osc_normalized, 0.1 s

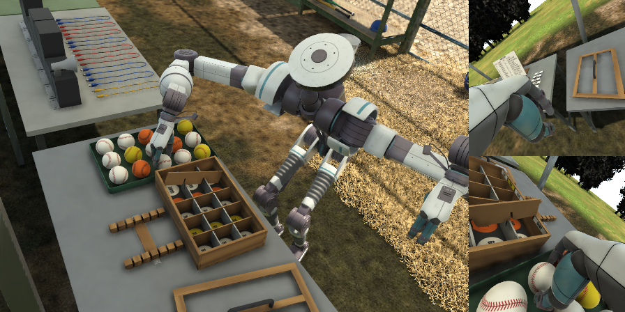R 645 -350 59, 1 0 -100, 97 23 1, 43, tips 21 13 153, 21 99 154, 9 54 84. L 531 595 342, 0 1 -100, -99 -14 0, 15, tips 21 -40 153, 34 -75 155, 9 -76 155. Base. Camera 1471 595 1170, -62 -44 -65, -65 75 11

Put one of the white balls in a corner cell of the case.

[0.001, 0.003, 0.080, 0.000, 0.000, 0.000, 0.54, 0.000, 0.000, 0.000, 0.000, 0.000, 0.000, 0.000, 0.000, 0.000, 0.000, 0.000, 0.000, 0.000, 0.000, 0.000, 0.75, 0.000, 0.000, 0.000, 0.000, 0.000, 0.000, 0.000, 0.000, 0.000, 0.000, 0.000, 0.000]
